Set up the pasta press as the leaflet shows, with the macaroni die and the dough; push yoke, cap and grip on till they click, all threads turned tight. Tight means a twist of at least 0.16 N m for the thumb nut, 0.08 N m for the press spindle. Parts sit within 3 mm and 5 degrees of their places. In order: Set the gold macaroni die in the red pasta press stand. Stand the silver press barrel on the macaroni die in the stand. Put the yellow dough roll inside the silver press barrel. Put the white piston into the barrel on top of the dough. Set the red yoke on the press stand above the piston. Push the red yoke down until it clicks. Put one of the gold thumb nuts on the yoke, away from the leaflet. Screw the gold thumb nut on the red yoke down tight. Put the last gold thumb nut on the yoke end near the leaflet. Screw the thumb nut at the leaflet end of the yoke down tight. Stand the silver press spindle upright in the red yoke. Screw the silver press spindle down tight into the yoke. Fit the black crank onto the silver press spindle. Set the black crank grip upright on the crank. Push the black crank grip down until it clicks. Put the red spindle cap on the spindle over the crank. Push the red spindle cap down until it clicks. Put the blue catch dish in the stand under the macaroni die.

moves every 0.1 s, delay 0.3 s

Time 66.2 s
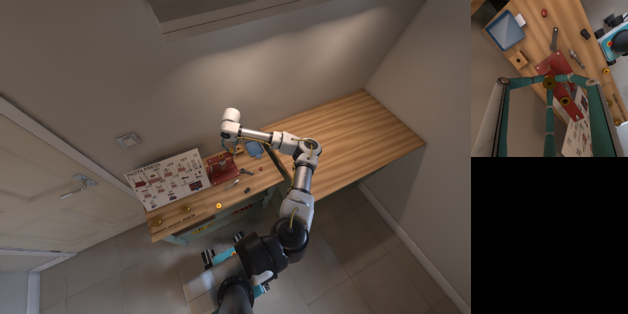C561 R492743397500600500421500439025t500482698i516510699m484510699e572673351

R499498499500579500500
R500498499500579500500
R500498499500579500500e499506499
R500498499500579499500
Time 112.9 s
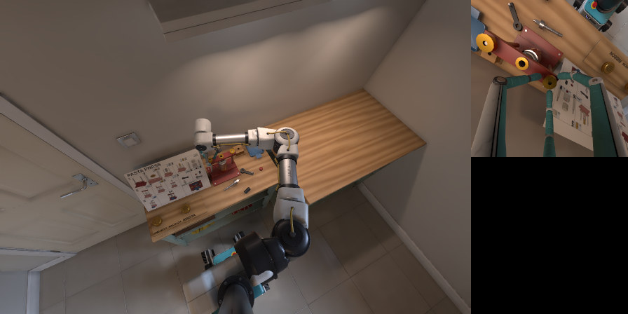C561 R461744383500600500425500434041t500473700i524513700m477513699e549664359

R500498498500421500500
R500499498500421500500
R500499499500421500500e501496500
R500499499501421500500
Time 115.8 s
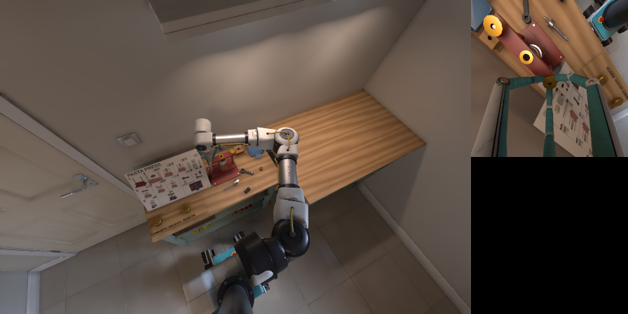C561 R461744382500600500413500450025t500481698i517509699m484509699e549665359

R500498499500580500500e501506499
R500498499500580499500
R499498499500579499500
R499498499500579500500e501505499
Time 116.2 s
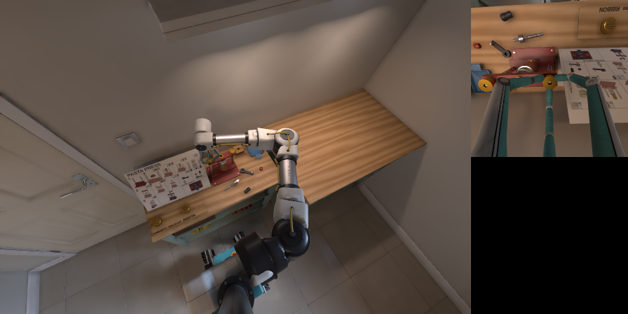C561 R461744382500600500407500536025t500481698i517509699m484510698e550666358

R499498499501579500500
R500498498501579500500
R499498498500579500500t500514495i479491492m517490493e501505499
R499498499500579500500t500516495i477489491m519489492
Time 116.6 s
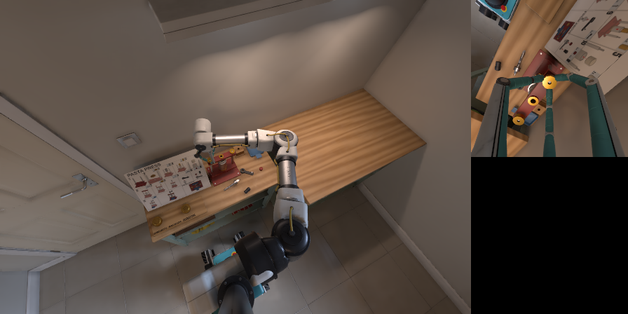C561 R461744383500600500468500595025t500481699i517509699m484509698e549668358

R499498499500579500500t500512496i482492493m514491494
R500498499500579500500e500506499
R500498499500576500500t500509497i486493495m512493496
R500498499500557500500t500503499i496497499m505498499
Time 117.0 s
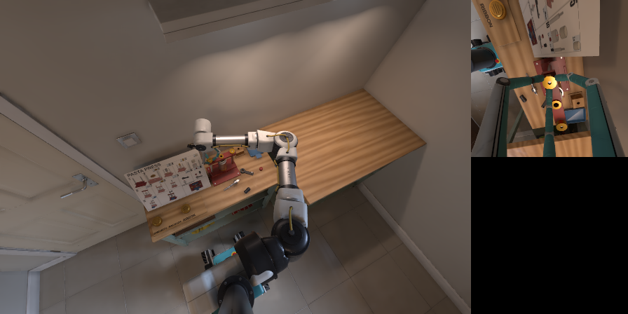C561 R460744382500600500552500585025t500481698i517509699m484509698e549671358

R500498499500531500500t500499500i501500500m500501500
R500498499501492500500i501501500
R499498499501459500500t500499500i502501500m499501500
R500499499500436500500t500498500i502501500m499501500e499492502
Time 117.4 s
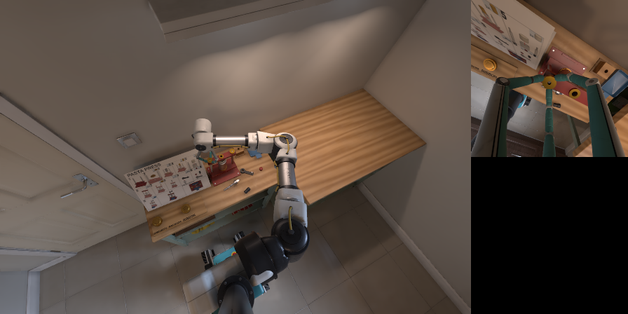C561 R461744383500600499594500534028t500479699i517509699m482509699e549672358

R499499498500426500500t500496500i504502500m498502500
R500499498500423500500t500497500m497502500
R500499498500422500500t500498500i503502500m497502500
R500499498500421500500t500499500e501493501
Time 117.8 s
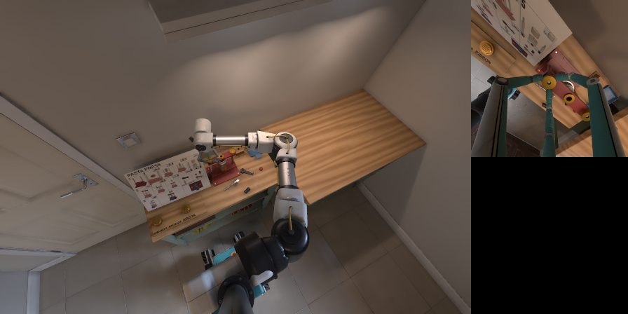C561 R461744383500600500562500578033t500477699i520511699m480511699e549671358

R499499498500421500500i501501500m499501500
R499499499500421500500t500499500
R499499498500421500500t500499501e500493501
R500499499500421500500
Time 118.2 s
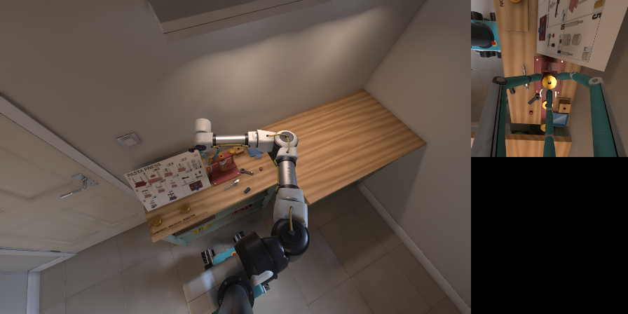C561 R461744383500600500480500598039t500474699i523513699m478513699e549668358

R500498499501421500500m499501500
R500498499501421500500
R500499498500421500500e500493501
R500499498500421500500
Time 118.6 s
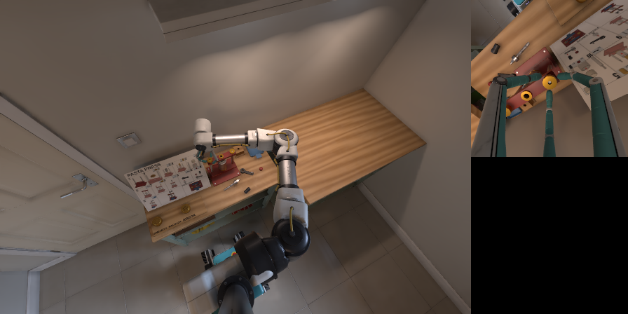C561 R461744383500600500412500547040t500473700i523513699m477513699e549666359

R499499499500421500500
R499498499500420500500
R499499498500420500500e501496500
R499499498500421500500
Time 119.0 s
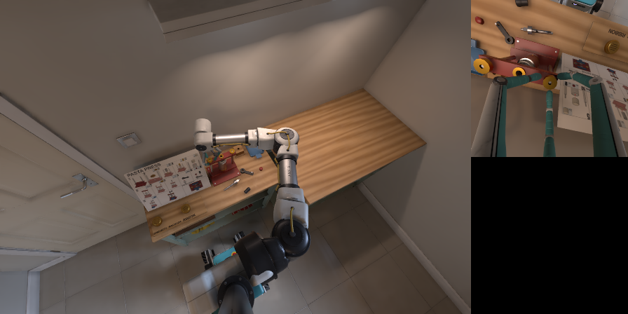C561 R461744383500600500407500462041t500473700i523513699m476514699e549665359

R499499498501421500500
R500499499501421500500e502495500
R500498499501421500500
R500498499500421500500
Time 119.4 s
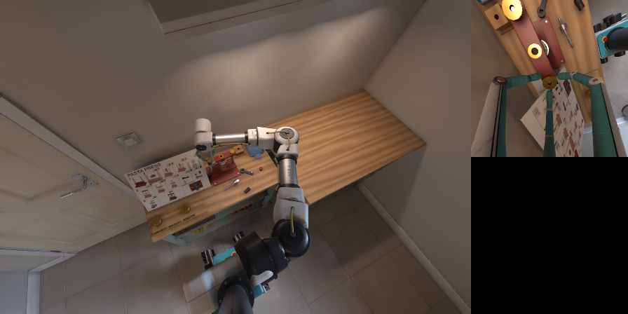C561 R460744382500600500471500404041t500473700i523513699m476514699e549664359

R499499498500421500500
R499499498500421500500e499494501
R499499498500425500500t500503500i498499501m502499501
R500498499500443500500t500509500i493497501m506496501
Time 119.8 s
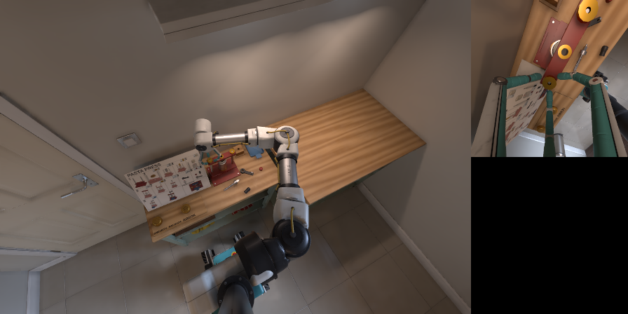C561 R461744383500600500555500416041t500473700i523513699m476514699e549663359

R500498499500465500500t500512500i490495500m510494500
Rt500504499i496498499m504497499
Rt500508497i490494496m511494496
R500499498t500515494i483489493m520490492
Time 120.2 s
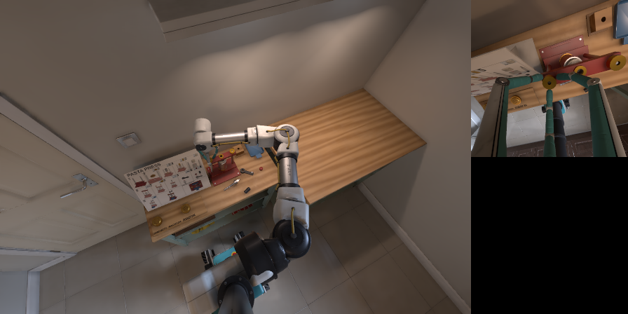C561 R460743383500600500595500470029t500480700i517510700m481511700e549660359

Rt500518493i479487491m524488490
hold
Rt500513496i485489494m517490494
R500498498500513500500
R500498499500536500500
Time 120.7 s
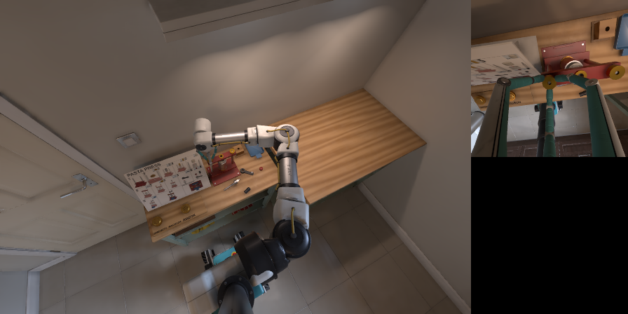C561 R461744382500600500597500475025t500482698i515510699m483510699e549660359

R500498499500558500500m516490494
R500498499500571500500e500503500
R500498499501576500500
R500498499501578500500
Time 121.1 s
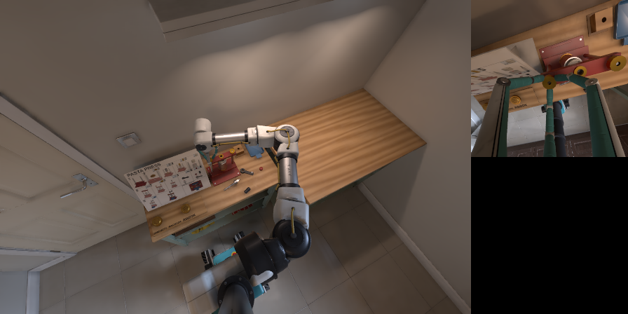C561 R461744382500600499585500447026t500481699i516509699m483511699e549661359

R500498499500579500500t500514495i483490493m517488493e502505499
R500498499500579500500t500517495i481488492m519486492
R500498499500580500500t500514495i483490493m517487493e499502500
R500498499500579500500t500514496i483489493
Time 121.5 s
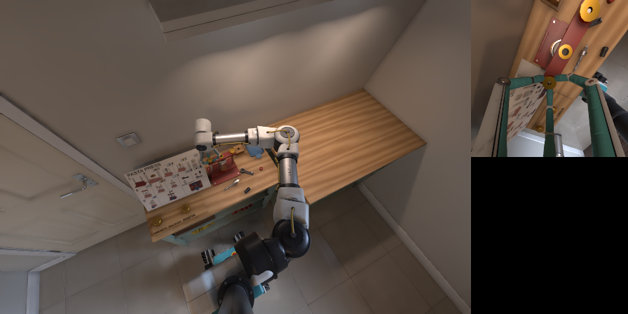C561 R461744382500600500516500401025t500481699i516509699m483511699e550663359

R500498499500579500500t500516495i480487492m520486492
R500498499500579500500t500518494i478486490m522485490
R500498499500580500500t500519494i476485490m523484490e499504500
R500498499500580500500
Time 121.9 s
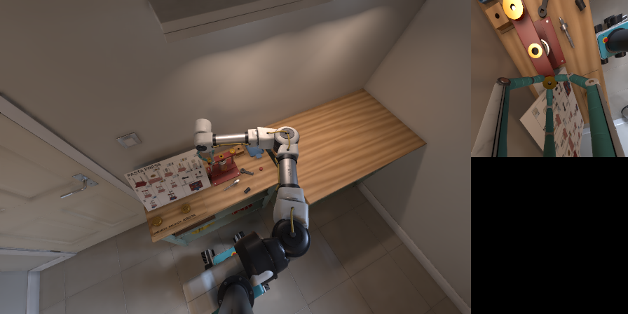C561 R461744383500600500434500425025t500482698i516509699m483510699e550664359

R500498499500579500500
R499498498500579500500
R499498499500579500500t500512496i482490493m515491494e500506499
R499498499500579500500
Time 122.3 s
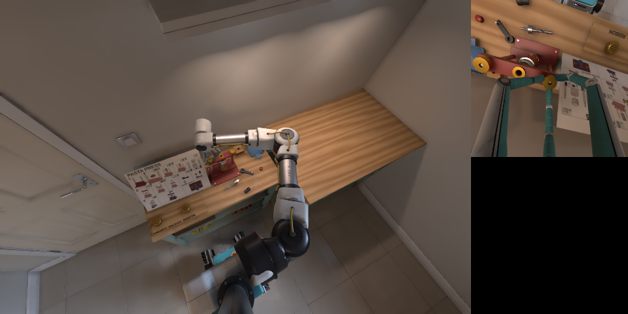C561 R461744383500600500400500503025t500482698i517509699m483509699e550665359

R499498499500579500500e501505499
R499498499500579500500
R499498499500579500500e501505499
R500498498500579500500t500516495i479490492m517491493
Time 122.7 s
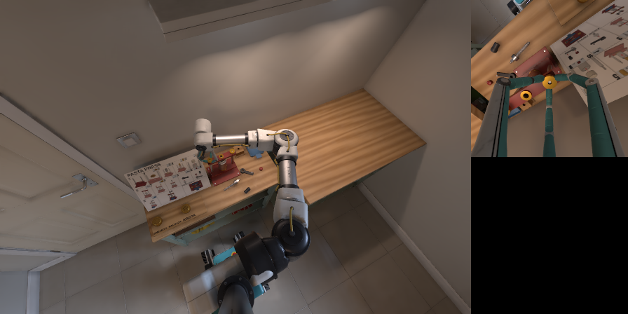C561 R461744383500600500439500579025t500481699i517509699m483509699e549668359

R500498498500580500500t500518494i477488491m520489492
R499498499500580500500t500520493i475487489m523488491e501505499
R499498499500579500500t500513496i482491493m515492495
R499498499500579500500
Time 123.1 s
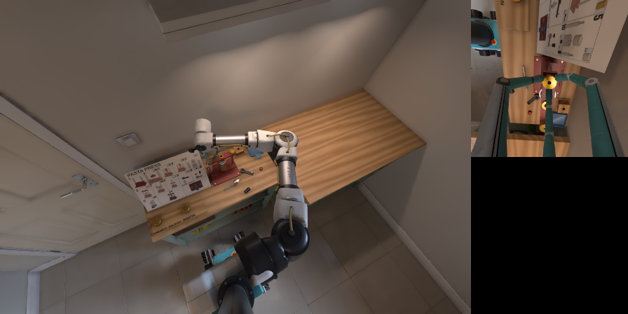C561 R461744382500600500522500598025t500481699i517509699m483508699e549670358

R500498499500567500500t500507498i491495497m508496497
R500498499500546500500t500501500i500499500m501500500
R500498499500511499500t500499500i501500500m500500499e500499500
R500498499500474500500t500499500i501501500m499501500
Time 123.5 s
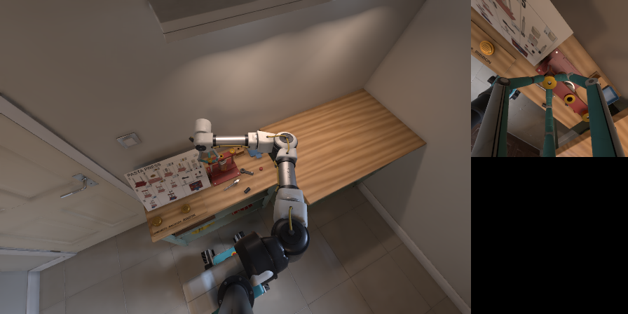C561 R460744382500600500588500547026t500481699i517509699m483509699e549672358

R499499499500445500500t500499500i502501500m499501500
R500499499500429500500t500498500i502501500m499501500e502493501
R500499498500423500500t500495500i504503500m497503500
R500499498500421500500t500494500m496503500
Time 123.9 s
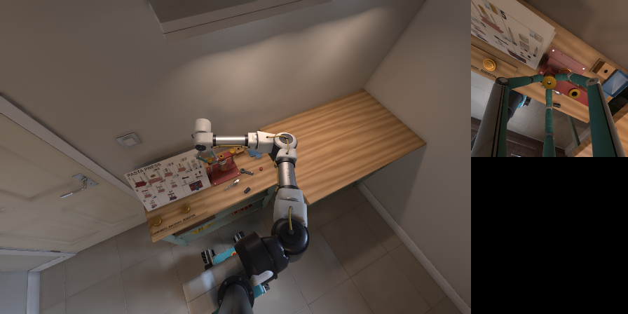C561 R461744383500600500583500556030t500479699i519510699m481510699e549672358

R499499498500421500500t500496500e501492501
R499499498500420500500t500499500i501501500
R499499498500420500500
R500499498500420500500
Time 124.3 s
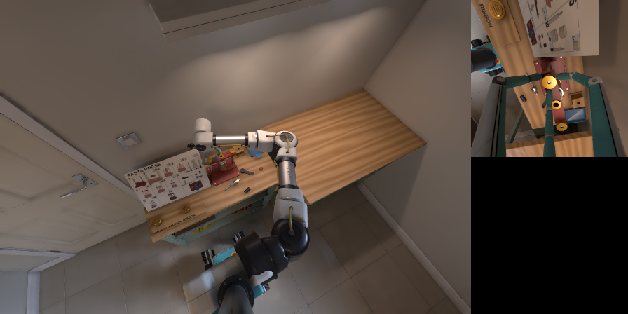C561 R461744383500600500512500599041t500472699i523512699m477513699e549669358

R500499498500420500500e501493501
R500499499500420500500
R499498499500420500500
R499499499500420500500
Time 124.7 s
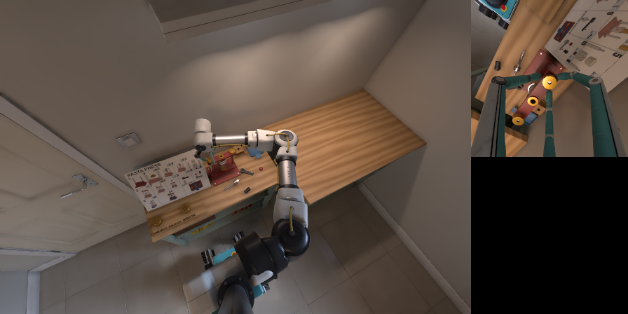C561 R461744382500600500430500572041t500473699i523513699m477513699e549667358

R500499499500420500500e502495500
R500499498500420500500
R500498498500420500500
R499498498500420500500e500493501
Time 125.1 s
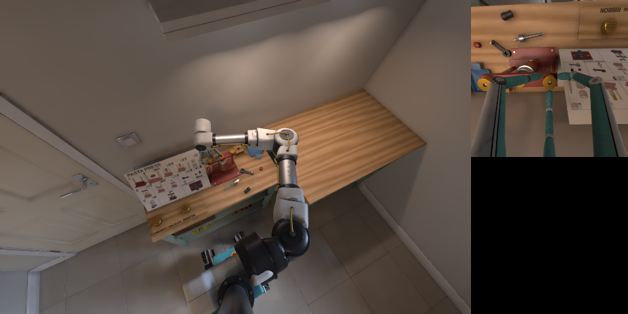C561 R461744383500600500400500491041t500473699i523513699m477513699e549666359

R499499499500420500500
R499499499500420500500
R500499499500420500500
R500498498500420500500e502494500
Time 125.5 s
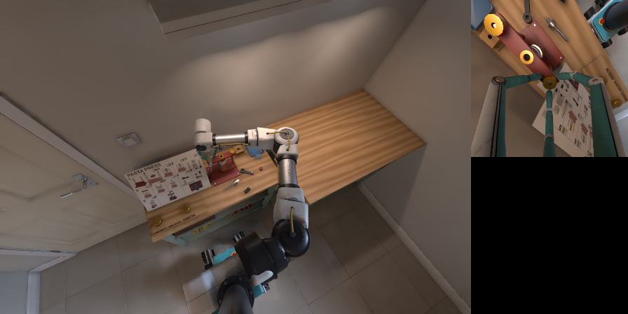C561 R461744382500600500445500417041t500473699i523513699m477513699e549663359

R500498498500420500500
R499498498500420501500
R499499498500432501500t500505500i495498500m504498500
R499499499500453500500t500510500i491495500m509495500
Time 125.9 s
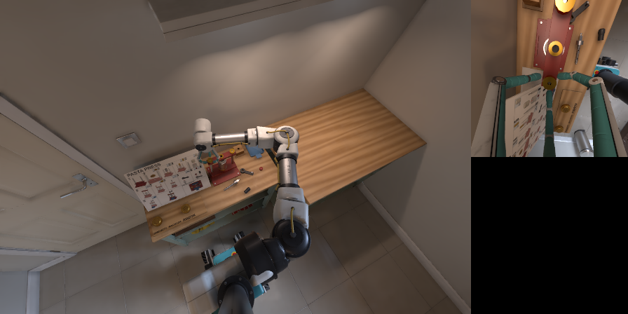C561 R461744383500600500530500405041t500473699i523513699m477513699e549662359

R500499499500474500500t500511500i490495500m510495500
R500499499500488500500t500502499i496498499m503498499
Rt500508496i489493495m512494495
Rt500516494i480487491m522488491
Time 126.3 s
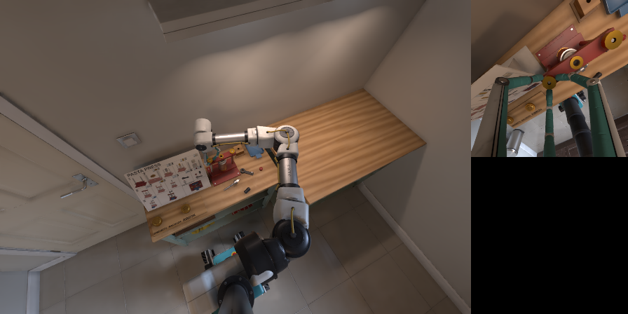C561 R460744383500600500579500439028t500480700i517510700m482510700e549662359

Rt500519494i478486490m525487490
R499498498
hold
Ri478488491
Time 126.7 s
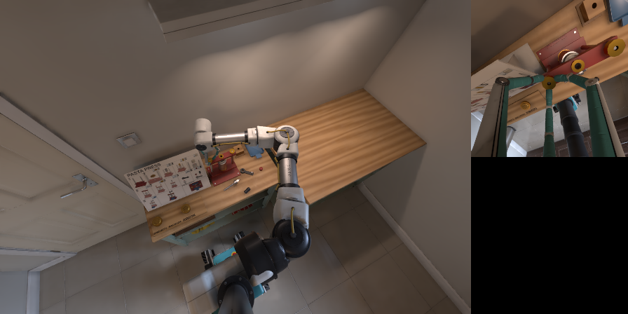C561 R461744383500600499582500442025t500481698i515508698m483509699e549662359

R499498497t500514496i482490493m521489492
Rt500511497i485492495m517491494
hold
Rt500514496i482491493m519489493
Rt500516495i479489492m521488492
Rt500518494i477488490m524486490
hold
R499498497501504500500
R499498497501524500500e501499500
R499498497500548500500
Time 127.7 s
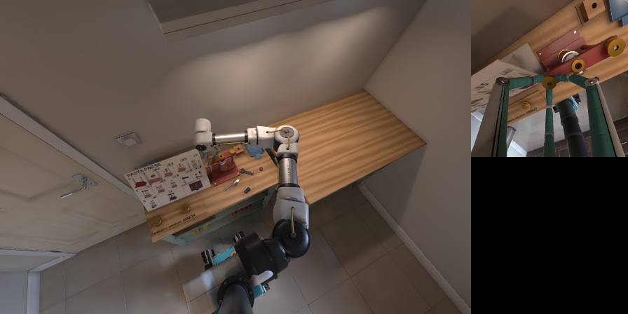C561 R460744382500600499582500442025t500481698i515508699m483509699e549662359

R499498498500566500500
R499498498500575500500i475491490m521485490e500502500
R499498498500578500500
R499498498500579500500t500514495i478494492m517486492
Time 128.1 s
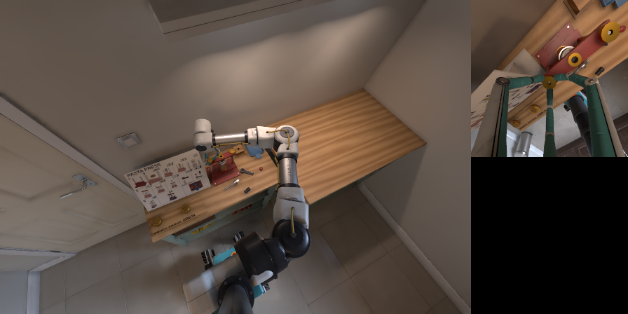C561 R460744382500600500553500415025t500481698i517507699m485510699e549662359

R499498498500579500500t500512497i481495494m515488494
R499498499500579500500t500515495i479494492m518487492e502505499
R499498499500579500500t500517495i476492491m521486491
R499498499500579500500t500515495i479493492m518487492
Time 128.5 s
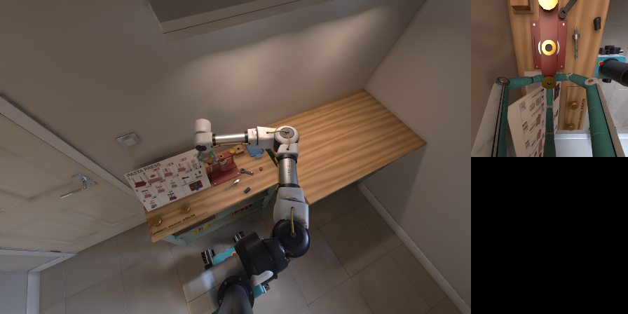C561 R460744382500600500469500405025t500480698i516508699m484509699e549663359

R499498499500579500500e499504500
R499498499500579500500t500517495i477492491m521485491
R499498499500579499500t500513496i480494493m517487492
R499498499500579500500t500511497i483495494m515488494e501506499
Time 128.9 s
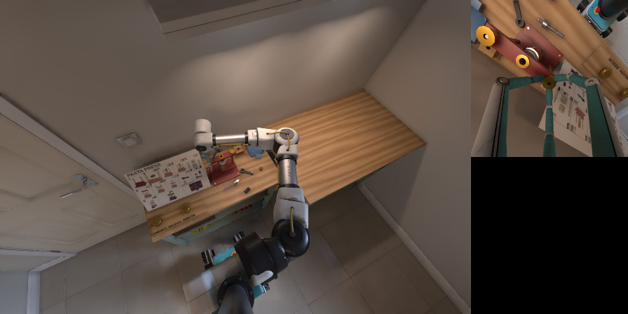C561 R460744382500600500407500463025t500481698i516508699m483509699e549665359

R499498499500579500500t500512497i480497494m515485493
R500498499500576500500t500514496i476499492m515481492e502505499
R500499499500557500500t500516495i472501491m516476490
R500498499500536500500t500517495i471503491m515472490
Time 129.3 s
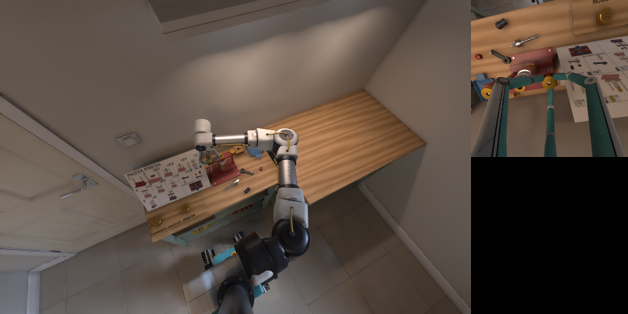C561 R460744382500600500412500548025t500481698i518503698m486514698e549667358

Ri471505491m514470489
R502498501i473509492m513467489
hold
Rt500518494i480499493
